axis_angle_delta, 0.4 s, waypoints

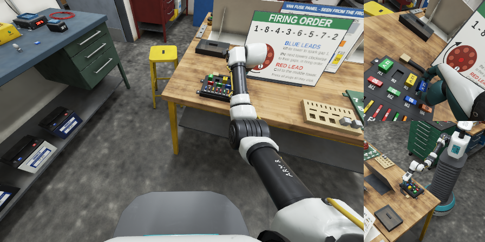R 707 -281 53, -1 8 -100, 95 -32 -4, 22, tips 16 29 124, 25 66 125, 7 66 125, -10 43 56, -22 41 51. Base. Camera 105 -4 530, 59 -1 -81, -1 -100 0

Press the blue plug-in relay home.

rotation: 0.47 0.76 0.45 0.5; gripper: 2.4; thumb: 0.0 -0.2 0.0; index: 0.0 0.2 0.0; middle: 0.0 0.2 0.0; ring: 0.0 0.0 0.0; little: 0.1 -0.1 0.1
base: 0.0 0.0 0.0
